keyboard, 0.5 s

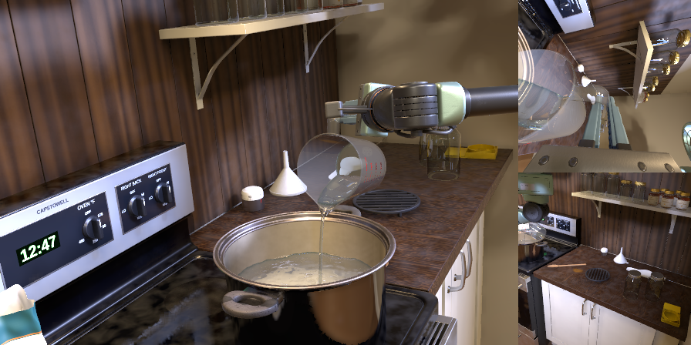R 130 205 991, -28 20 94, 16 -96 25, 9. Camera 564, -3 29 96, 100 9 0

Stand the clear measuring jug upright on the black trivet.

> x9
